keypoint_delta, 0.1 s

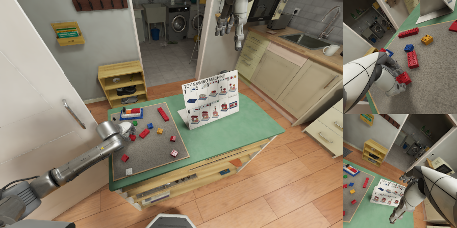R 168 147 443, 0 100 0, -11 0 99, 104, tips 9 -10 133, 25 112 135, 6 113 135, -11 113 131. L -245 704 451, 0 100 0, -25 0 -97, 25, tips 15 -31 133, 25 -72 135, 6 -72 135, -11 -43 68. Base. Camera 737, 0 74 67, 100 0 0

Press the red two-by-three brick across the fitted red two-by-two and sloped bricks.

R500500500m500500500 L500482524505499513496499485t503466487i498520494m499518493r500500498 B500500500
